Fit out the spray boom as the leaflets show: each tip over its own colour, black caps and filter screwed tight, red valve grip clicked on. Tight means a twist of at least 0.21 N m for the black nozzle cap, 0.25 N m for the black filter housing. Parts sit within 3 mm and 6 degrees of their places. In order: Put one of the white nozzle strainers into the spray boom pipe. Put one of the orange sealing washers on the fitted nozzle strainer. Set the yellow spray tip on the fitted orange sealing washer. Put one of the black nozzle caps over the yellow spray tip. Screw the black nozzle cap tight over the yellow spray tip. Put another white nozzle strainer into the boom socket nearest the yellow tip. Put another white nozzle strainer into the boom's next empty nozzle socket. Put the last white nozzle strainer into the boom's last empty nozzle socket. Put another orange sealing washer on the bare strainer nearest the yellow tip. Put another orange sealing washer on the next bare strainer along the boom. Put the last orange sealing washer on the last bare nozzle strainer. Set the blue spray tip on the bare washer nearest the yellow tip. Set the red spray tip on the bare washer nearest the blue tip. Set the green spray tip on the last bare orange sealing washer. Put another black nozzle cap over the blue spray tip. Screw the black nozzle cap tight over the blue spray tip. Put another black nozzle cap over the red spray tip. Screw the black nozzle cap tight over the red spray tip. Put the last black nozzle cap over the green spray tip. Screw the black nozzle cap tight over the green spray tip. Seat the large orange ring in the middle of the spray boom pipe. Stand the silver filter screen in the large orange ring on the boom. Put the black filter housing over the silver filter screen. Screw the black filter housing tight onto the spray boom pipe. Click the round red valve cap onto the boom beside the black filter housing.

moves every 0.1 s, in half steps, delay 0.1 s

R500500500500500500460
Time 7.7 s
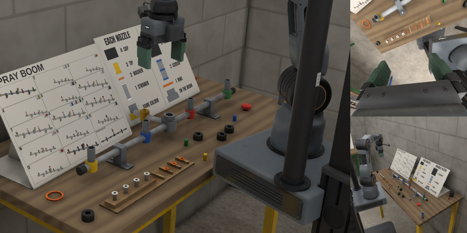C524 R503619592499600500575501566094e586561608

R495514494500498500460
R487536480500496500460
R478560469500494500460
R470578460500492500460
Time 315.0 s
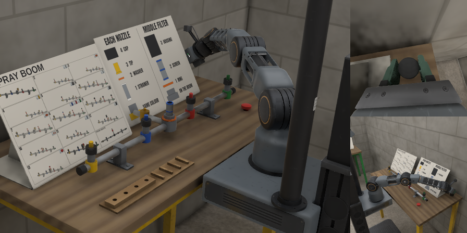C524 R520685793438564545559500581043e570639689

R541442483
R570472468
R585500458
R587518451
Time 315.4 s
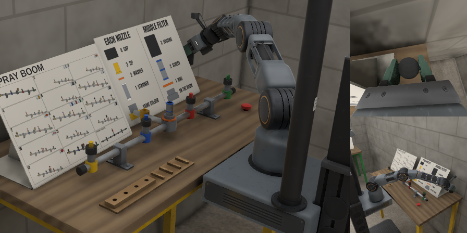C524 R528673789438564545559500581043e575624685

R591526446
R592528445
R592532442
R591532443
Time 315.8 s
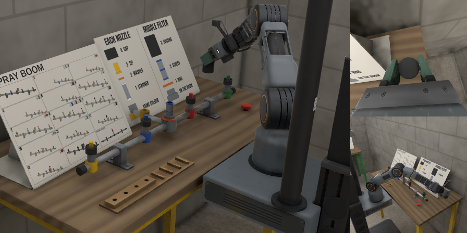C524 R548678778438564546559500581043e584611679

R591532446
R588532448
R567534458
R545534472
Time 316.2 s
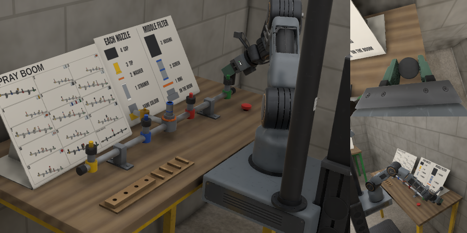C524 R567684767438564545559500581043e593605674

R521526487
R507518496
R500512500
R500510500
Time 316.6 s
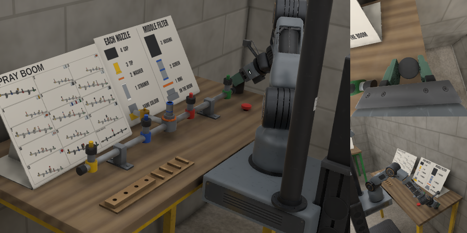C524 R573690763438565545559500581043e596605675

R500506500
hold
hold
R500502500500500500519
hold
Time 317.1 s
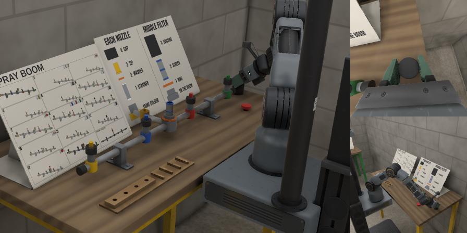C524 R573691763438565545559500581043e596606675

hold
hold
hold
hold
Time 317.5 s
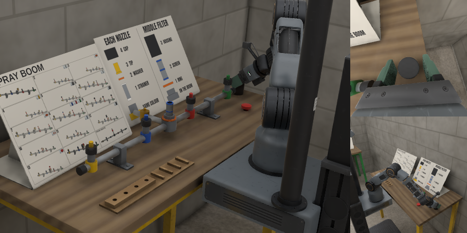C524 R573691763438565545559500581062e596606675

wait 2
R500474500
R500450500499500498500
R500446500492500491500
R500458500483498480500
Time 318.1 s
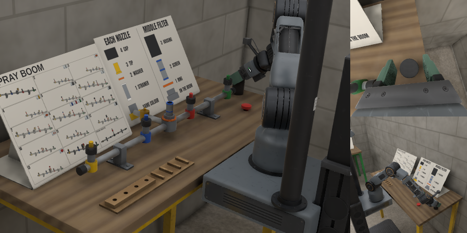C524 R573686763439565545559500581062e595603673

R500474500473498465500
R503490497468500454500
R503498500463500448500
R503502500463500448500
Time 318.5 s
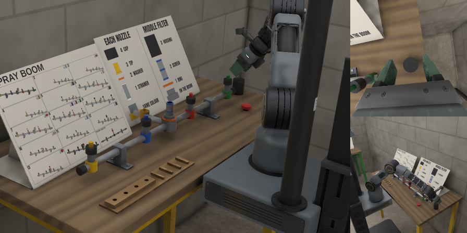C524 R574680762456584531558500581062e591601671

R506504500463500448500
R506506498465500451500
R503520497474500464500
R500534497487500482500
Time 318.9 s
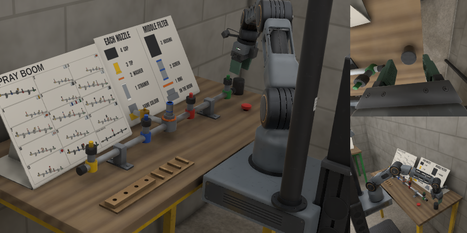C524 R575680762491599506559500581062e584609678

R502526499495500494500
hold
hold
hold
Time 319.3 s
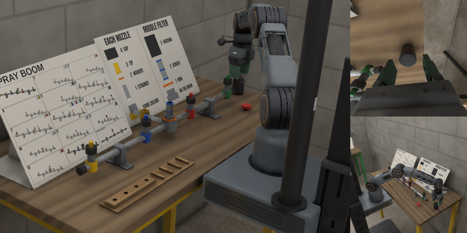C524 R575685762500600500559500581062e582614681

hold
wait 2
R500514497
R502528493
R503534495
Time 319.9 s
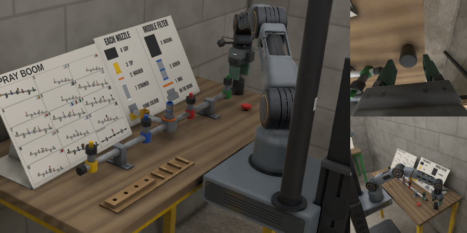C524 R575687762500600500559500581062e582614681

R502534499
R500536500
R499534498
R499520498
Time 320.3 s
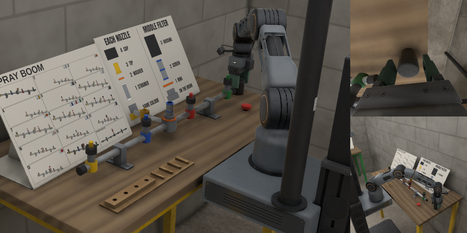C524 R575695761500600500559500581062e582616682

hold
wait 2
R500500500500500500460
R500500500500500500460
R500500500500500500460
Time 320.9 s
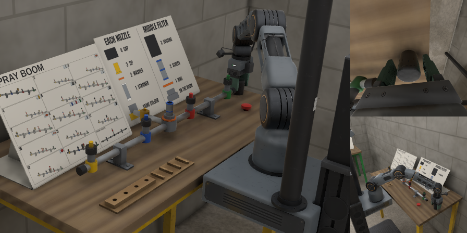C524 R575696761500600500559500581062e582617683

hold
R500500500500500500460
R500500500500500500460
R500500500500500500490
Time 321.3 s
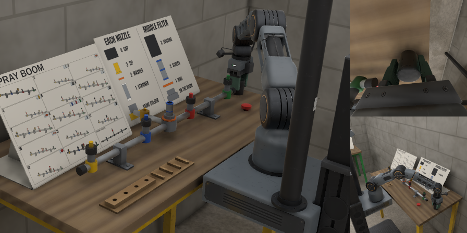C524 R575696761500600500559500581043e582617683

R500500500500500500490
R500500500500500500490
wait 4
R495474497
R485452492
R458448478
R429460463
